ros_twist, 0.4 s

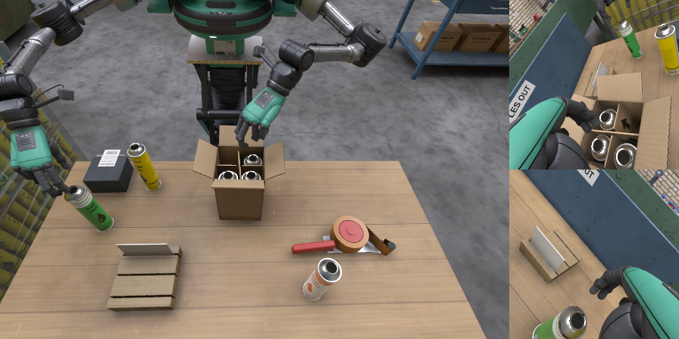R 556 -382 256, -1 1 -100, 95 31 -1, 67, tips 15 6 124, 23 88 126, 7 88 125, -10 40 66, -21 39 60. L 455 97 305, 0 -1 -100, -66 75 0, 57, tips 15 -11 125, 24 -83 126, 7 -83 125, -10 -40 66, -22 -39 60. Base. Camera 946 72 784, -62 4 -78, 2 100 3

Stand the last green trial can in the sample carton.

right_twist: {linear: {x: 0.008, y: -0.007, z: -0.006}, angular: {x: 0.01, y: 0.01, z: 0.00}}
right_gripper: {position: 0.068}
right_thumb: {thumb_x: 0.000, thumb_y: 0.000, thumb_z: 0.000}
right_index: {index_x: 0.000, index_y: 0.000, index_z: 0.000}
right_middle: {middle_x: 0.000, middle_y: 0.000, middle_z: 0.000}
right_ring: {ring_x: 0.000, ring_y: 0.000, ring_z: 0.000}
right_little: {little_x: 0.000, little_y: 0.000, little_z: 0.000}
left_twist: {linear: {x: 0.000, y: 0.000, z: 0.000}, angular: {x: 0.00, y: 0.00, z: 0.00}}
left_gripper: {position: 0.057}
left_thumb: {thumb_x: 0.000, thumb_y: 0.000, thumb_z: 0.000}
left_index: {index_x: 0.000, index_y: 0.000, index_z: 0.000}
left_middle: {middle_x: 0.000, middle_y: 0.000, middle_z: 0.000}
left_ring: {ring_x: 0.000, ring_y: 0.000, ring_z: 0.000}
left_little: {little_x: 0.000, little_y: 0.000, little_z: 0.000}
cmd_vel: {linear: {x: 0.000, y: 0.000}, angular: {z: 0.000}}
